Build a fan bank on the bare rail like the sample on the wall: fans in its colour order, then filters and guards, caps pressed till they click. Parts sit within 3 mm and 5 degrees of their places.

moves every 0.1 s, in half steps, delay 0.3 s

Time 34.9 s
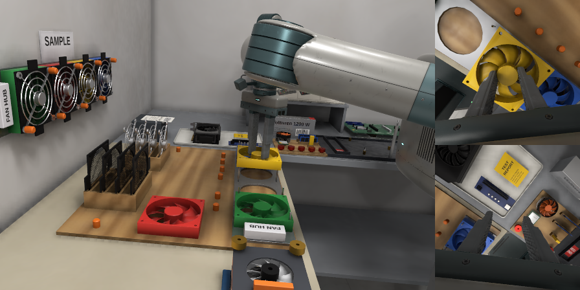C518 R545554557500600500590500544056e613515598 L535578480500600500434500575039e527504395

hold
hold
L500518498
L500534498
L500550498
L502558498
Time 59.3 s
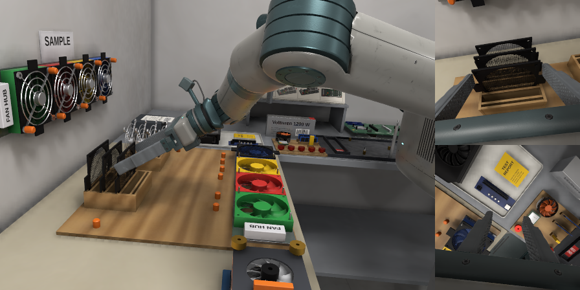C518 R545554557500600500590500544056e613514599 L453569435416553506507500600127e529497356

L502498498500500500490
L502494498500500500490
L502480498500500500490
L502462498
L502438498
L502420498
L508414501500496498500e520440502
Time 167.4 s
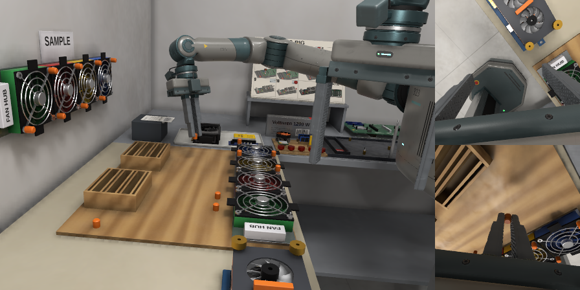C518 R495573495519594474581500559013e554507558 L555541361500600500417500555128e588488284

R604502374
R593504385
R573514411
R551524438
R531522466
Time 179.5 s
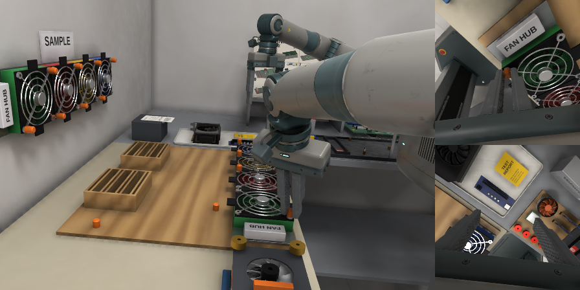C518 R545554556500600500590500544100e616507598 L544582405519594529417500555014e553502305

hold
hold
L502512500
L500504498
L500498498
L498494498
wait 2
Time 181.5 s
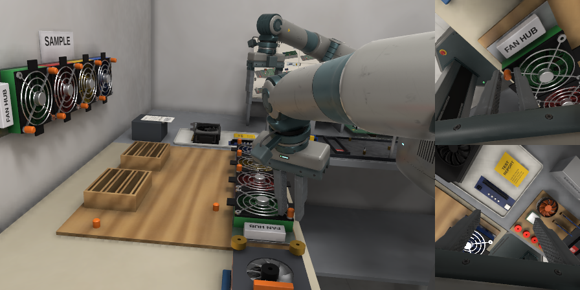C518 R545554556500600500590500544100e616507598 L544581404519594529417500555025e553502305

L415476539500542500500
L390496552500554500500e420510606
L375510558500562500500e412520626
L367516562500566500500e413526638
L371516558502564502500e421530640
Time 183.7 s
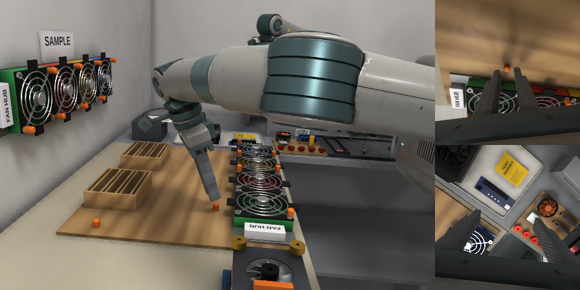C518 R545554556500600500590500544100e616507598 L505587424533594510472500596025e529511346

hold
hold
hold
L502498498500500502475
hold
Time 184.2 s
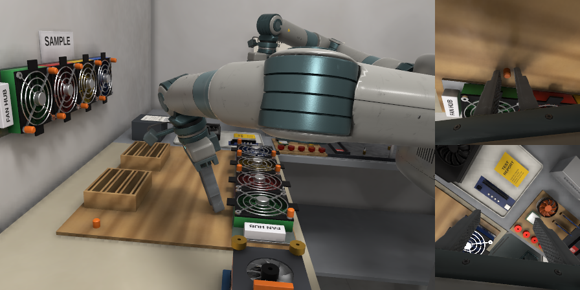C518 R545554556500600500590500544100e616507598 L507591424533594510472500596025e528513346

hold
L502498498500500500500
L500496498
L494476496e499484508
L485450493
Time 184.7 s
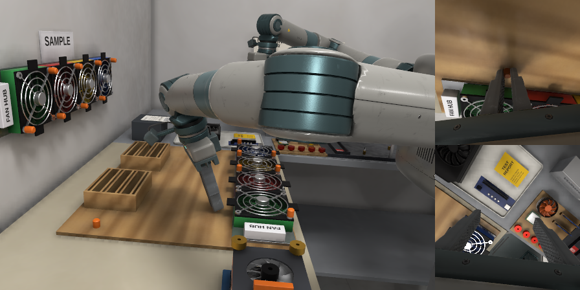C518 R545554556500600500590500544100e616507598 L507591424532594510472500596013e529513346

L475418490
L475402492
L504412506
L538434521
L575466538e504472506
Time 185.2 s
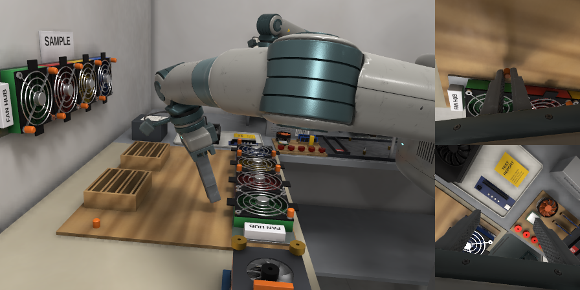C518 R545554556500600500590500544100e616507598 L503579423533594510472500596013e529507346

L595488546e504480502
L587510541
L566524529
L539522517
hold
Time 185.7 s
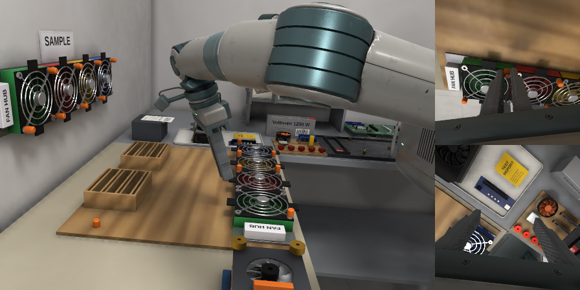C518 R545554557500600500590500544100e616507598 L515574430532594509472500596013e530502347

hold
hold
hold
hold
L502508496
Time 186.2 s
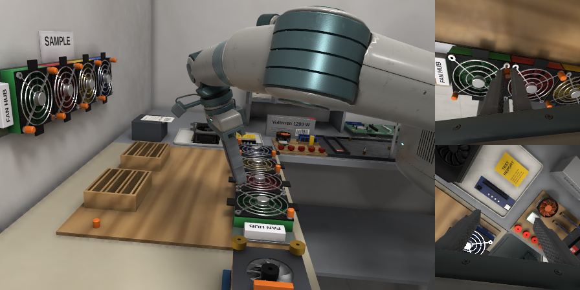C518 R545554556500600500590500544100e616507598 L520577432533594510472500596013e530503347

L502516496
L502524496
L502524498
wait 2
L502504498
hold
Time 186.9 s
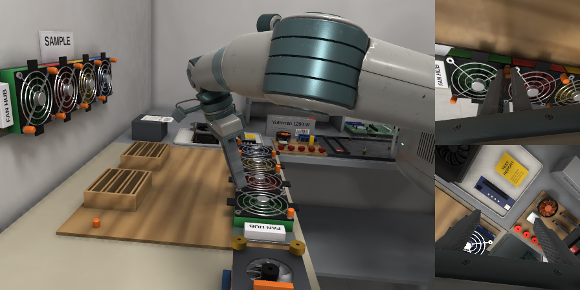C518 R545554556500600500590500544100e616507598 L520580432533594510472500596013e529505347

hold
L504510498
L504516498
L506522500
L508528501
L508528501
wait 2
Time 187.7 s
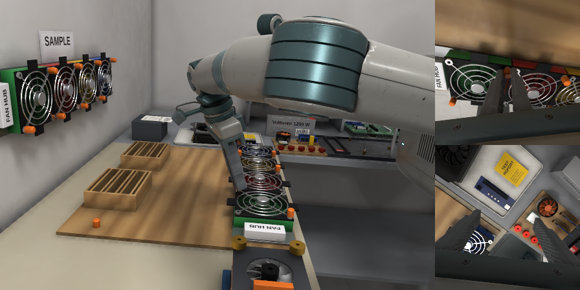C518 R545554556500600500590500544100e616507598 L520581432532594510472500596013e529505347

hold
L504512498
L502504498
L502498498
L500494498
R502496498
hold
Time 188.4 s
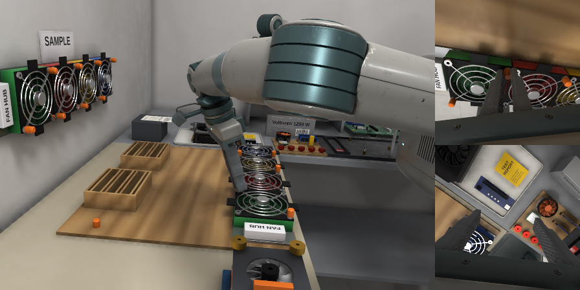C518 R545554557500600500590500544100e616507598 L520582432533594510472500596013e529506347

hold
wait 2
L500498498500500500512
hold
hold
L502500498
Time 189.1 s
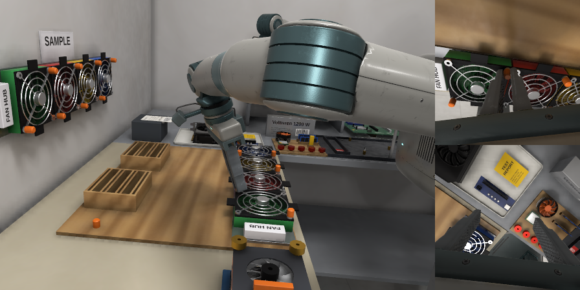C518 R545554557500600500590500544100e616507598 L520582432533594510472500596025e529506347

L502496498
L498474498e502484504
L490454493502496500500e506470498
L463448481502484500500e509472489
L430460466500470500500
L393480452500454500500
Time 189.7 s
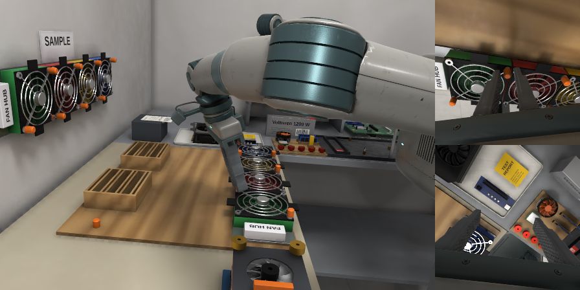C518 R545554557500600500590500544100e616507598 L519578432533594510471500596025e529504347

L368496442500444500500
L353504434500438500500
L347508432500436502500e496520496
L343510430500434502500e494520506
L343512430500434502500e491522517
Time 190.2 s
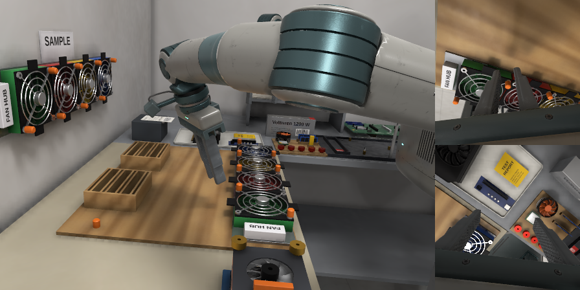C518 R545554556500600500590500544100e616507598 L500575424529594518447500584025e531504343

L341512429500434502500
L343512430500434502500
L351512432500438502500
L360510437498442504500
L384508447498452504500
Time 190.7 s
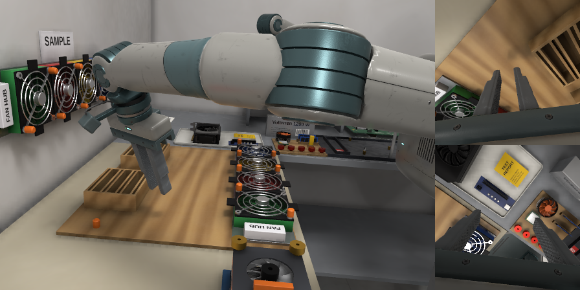C518 R545554557500600500590500544100e617507598 L470577411520594529416501554025e529508346

L409506459498462504500
L442504473500476502500
L471502486500486502500
hold
hold
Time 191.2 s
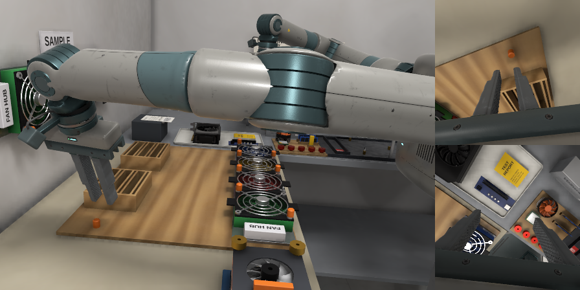C518 R545554557500600500590500544100e617507598 L448579401509594533403500526025e525514360

hold
hold
hold
L504498498
L504508498
L506532498
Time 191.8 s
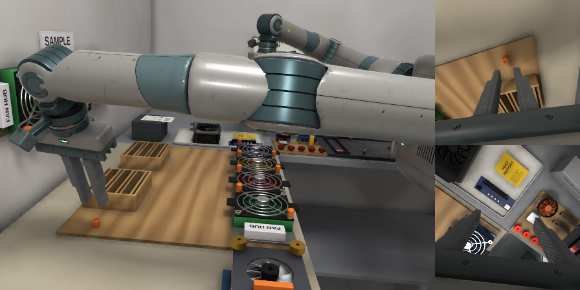C518 R545554557500600500590500544100e617507598 L446579401508594533403500524025e525515362

L506558498
L506570498
L504562498
L504540498
hold
hold
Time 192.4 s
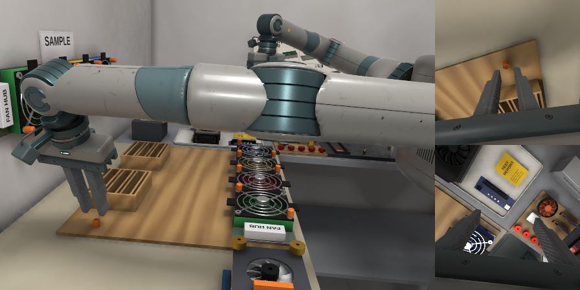C518 R545554557500600500590500544100e617507598 L446588401508594533403500524025e525520361

hold
hold
hold
hold
L506498498
hold
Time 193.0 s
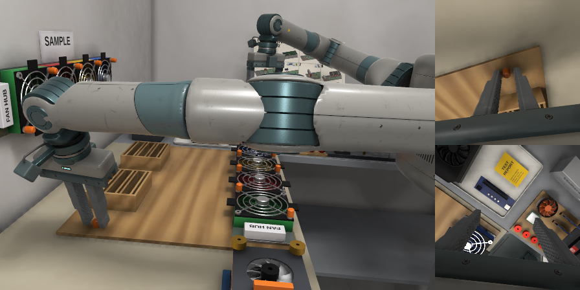C518 R545554557500600500590500544100e617507598 L446591401508594533403500524025e525521361

L506498498
hold
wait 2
L504498498500500500475
hold
hold
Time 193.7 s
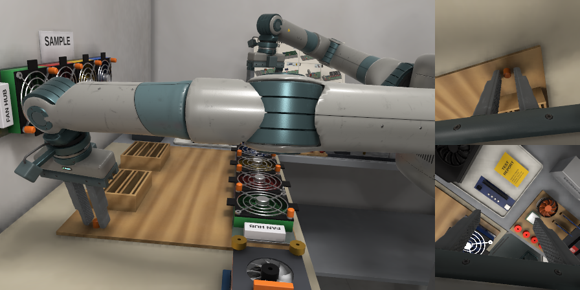C518 R545554557500600500590500544100e617507598 L447591401508594533403500524025e525521360

hold
L504490498
L504464498
L506434498
L512404501
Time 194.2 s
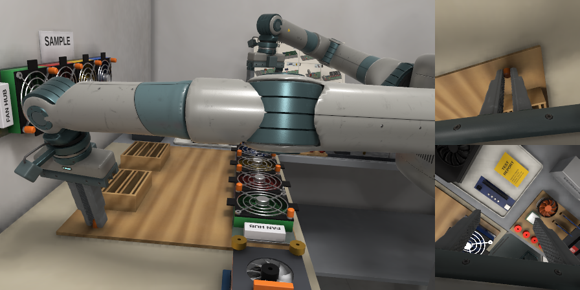C518 R545554557500600500590500544100e617507598 L447591401508594533403500524013e525521361

L522398504
L541420511e516438451
L561448517e522446427
L580474524
L602486532
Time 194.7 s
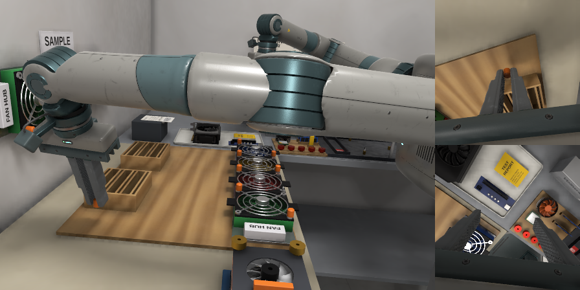C518 R545554557500600500590500544100e617507598 L448576402508594533403500524013e526512357

L621494540
L641498547
L656498552
L664500555
L670498555e534466445
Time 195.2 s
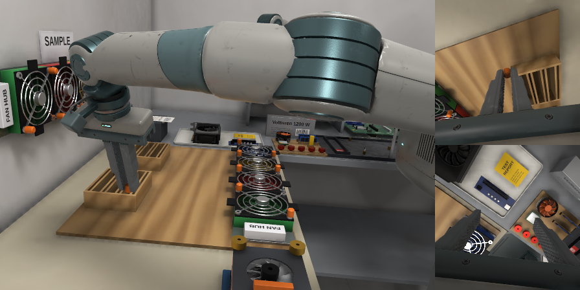C518 R545554556500600500590500544100e617507598 L467573408507594533403499523013e533503338

L670500555e529464460
L670500557e524466472
L670500557e519466483
L670502557e514466495
L670500557e510462507
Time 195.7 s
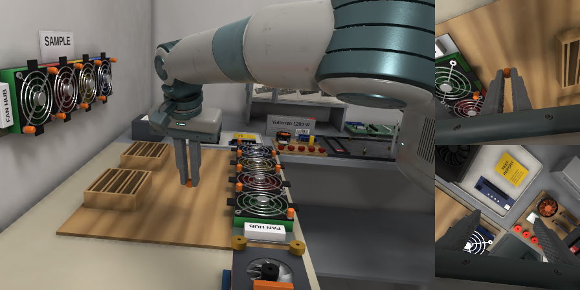C518 R545554557500600500590500544100e617507598 L498573419507594533403499523013e540496326

L670500557e504460520
L660500555e500460530
L649502550e495462538
L619512537
L586522527
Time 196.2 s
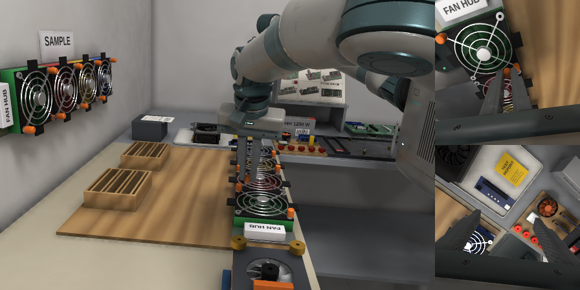C518 R545554557500600500590500544100e616507598 L532573431507594533403499523013e542488327

L553524514
hold
hold
hold
hold
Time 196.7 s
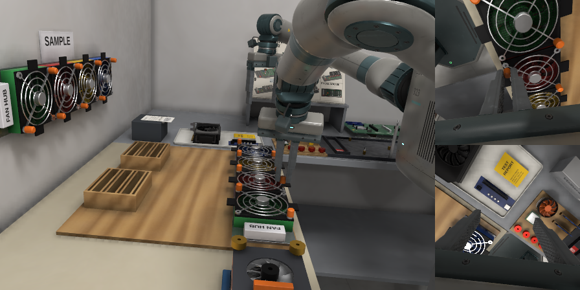C518 R545554557500600500590500544100e616507598 L546577435508594533403500524013e540485333

L502500500
hold
L500506498
L500514498
L500520498
L500524498
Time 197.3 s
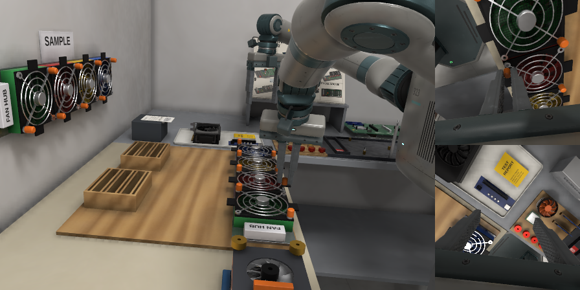C518 R545554557500600500590500544100e616507598 L546577436508594533403500524013e540485333

L500518498
hold
hold
L502504498
hold
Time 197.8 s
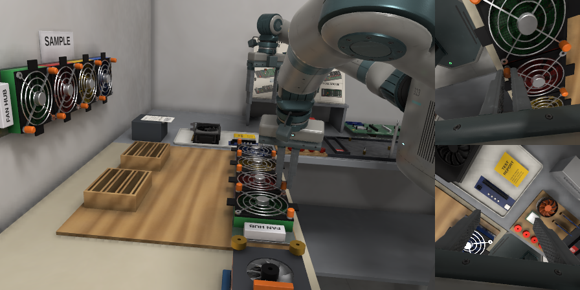C518 R545554556500600500590500544100e616507598 L546581436508594533403500524013e539487333

hold
L502510500
L502516500
L504522502
L504528502
L504530502
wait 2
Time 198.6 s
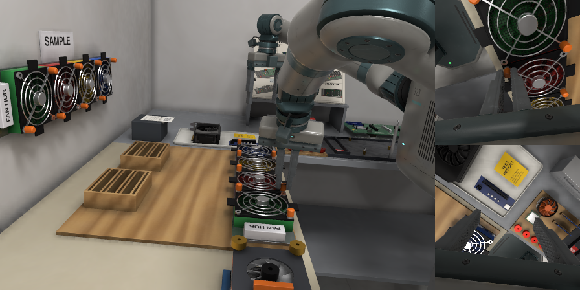C518 R545554556500600500590500544100e616507598 L546581436507594534403499524013e539488334

hold
hold
L502512498e497498510
L502504498e500496506
L502498496
L502494496
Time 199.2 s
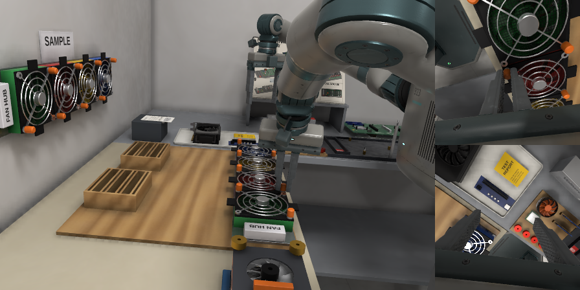C518 R545554556500600500590500544100e616507598 L546582436508594534403499524013e539489334

hold
hold
hold
hold
L502496496
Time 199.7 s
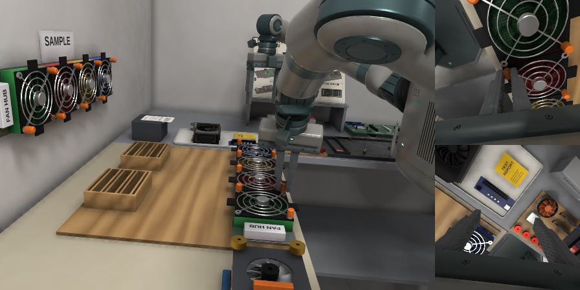C518 R545554557500600500590500544100e616507598 L546582436508594533403500524013e539488334

L502498496500500500512
hold
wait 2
L500496498
L502474498
L502446496498500500514
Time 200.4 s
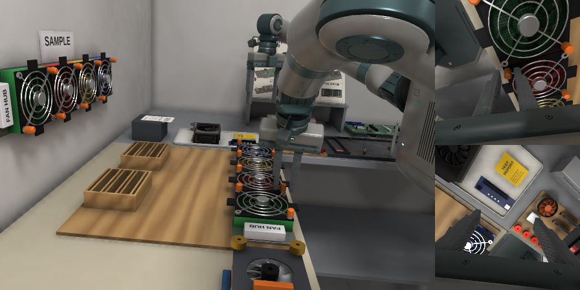C518 R545554556500600500590500544100e616507598 L546582436508594533403500524025e539488334

L511410485492500501500
L522382470484500505527e542414495
L538368449473500506500e558390499
L552364430465500509524e570378505
L558368420459500509500e575382510
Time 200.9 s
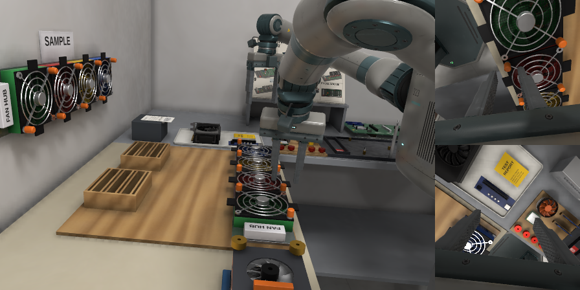C518 R545554556500600500590500544100e616507598 L547569433507595529403500524066e542481332

L558378420459500509509e575392512
L549398432465500507500e563414513
L538422447471500506500e549436512
L525452466e529462510
Le513482507
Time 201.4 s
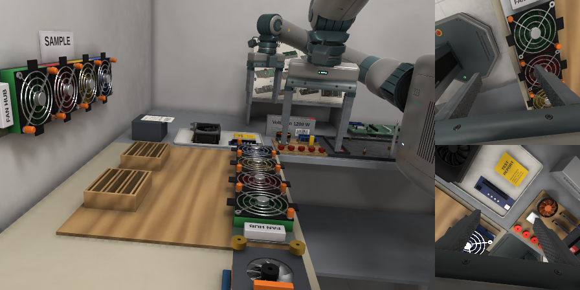C518 R545554557500600500590500544100e616507598 L557546420501600506403499523099e556459333

L505490490
hold
hold
hold
hold
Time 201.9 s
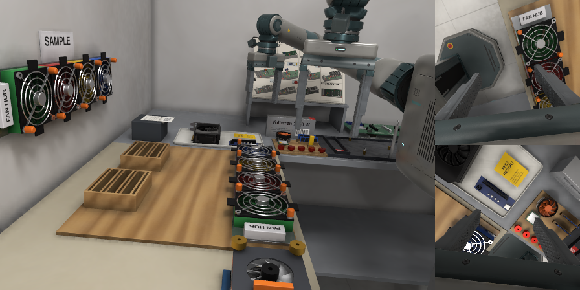C518 R545554557500600500590500544100e616507598 L559541417500600500403500524099e560454334

hold
hold
L500500498
hold
hold
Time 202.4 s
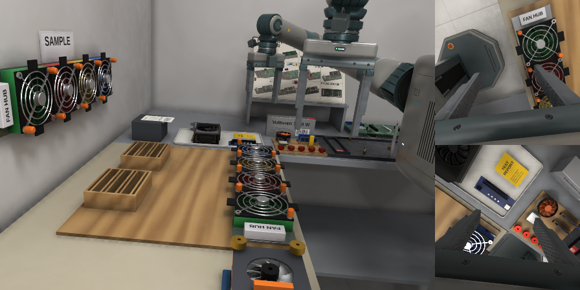C518 R545554557500600500590500544100e616507598 L559541417500600500403500523099e560454334

hold
hold
hold
hold
hold
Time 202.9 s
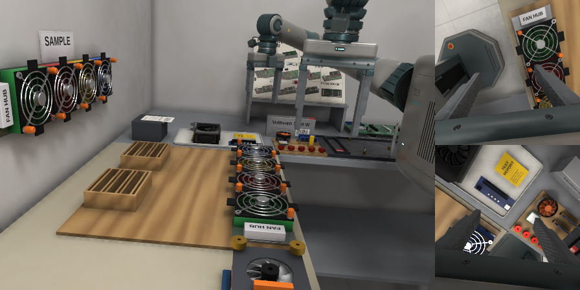C518 R545554557500600500590500544100e616507598 L559541417500600500403500523099e560454334

done
